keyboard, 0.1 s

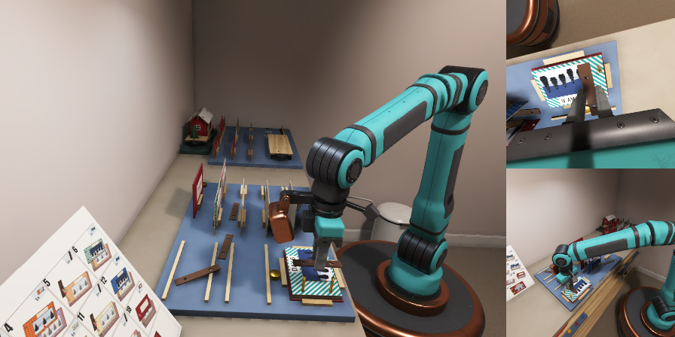R 162 434 552, 0 100 0, 1 0 -100, 19. Base. Camera 532, 2 38 92, 100 -5 0

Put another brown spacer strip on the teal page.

> s7 x5
